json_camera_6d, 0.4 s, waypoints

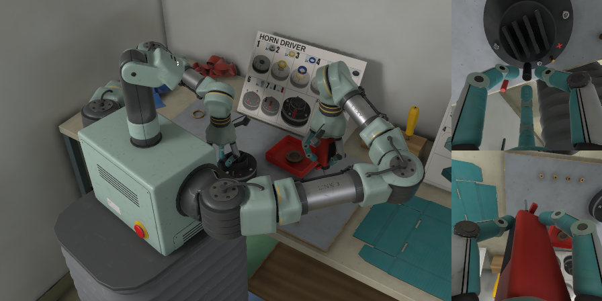R 263 13 1411, 4 75 66, -49 -56 67, 39, tips 0 -26 144, 27 11 145, -24 12 145. L -13 29 1646, 2 75 66, 88 31 -37, 26, tips 0 21 146, 18 -10 146, -19 -11 146. Base. Camera 1986, -5 -76 -64
{"right": {"position": [0.263, 0.013, 1.411], "rotation": [-0.870, 0.347, -0.350, -0.491, -0.559, 0.668], "gripper": 0.039, "thumb": [0.000, -0.026, 0.144], "index": [0.027, 0.011, 0.145], "middle": [-0.024, 0.012, 0.145]}, "left": {"position": [-0.013, 0.029, 1.646], "rotation": [0.483, -0.581, 0.656, 0.876, 0.307, -0.373], "gripper": 0.026, "thumb": [0.000, 0.021, 0.146], "index": [0.018, -0.010, 0.146], "middle": [-0.019, -0.011, 0.146]}, "base": [0.000, 0.000, 0.000]}

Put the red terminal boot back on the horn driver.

{"right": {"position": [0.263, 0.012, 1.409], "rotation": [-0.870, 0.347, -0.349, -0.491, -0.559, 0.668], "gripper": 0.024, "thumb": [0.000, -0.003, 0.133], "index": [-0.008, -0.005, 0.124], "middle": [0.010, -0.003, 0.123]}, "left": {"position": [-0.039, 0.012, 1.638], "rotation": [0.298, -0.628, 0.719, 0.954, 0.175, -0.242], "gripper": 0.026, "thumb": [0.000, 0.021, 0.146], "index": [0.018, -0.010, 0.146], "middle": [-0.019, -0.011, 0.146]}, "base": [0.000, 0.000, -0.001]}
